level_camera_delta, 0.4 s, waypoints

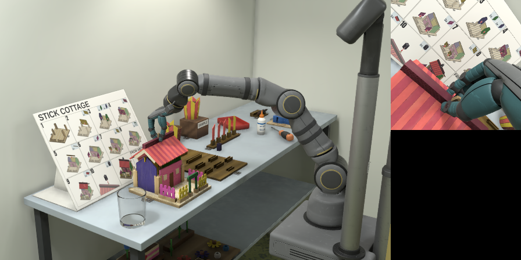R -117 491 1469, 0 100 0, -82 0 57, 7, tips 13 29 105, 18 47 106, 3 49 105. Base. Camera 653, 0 30 95, 100 0 0

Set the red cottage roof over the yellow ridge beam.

R500509500500505502493t502513496i498491496m501497499 B500500500
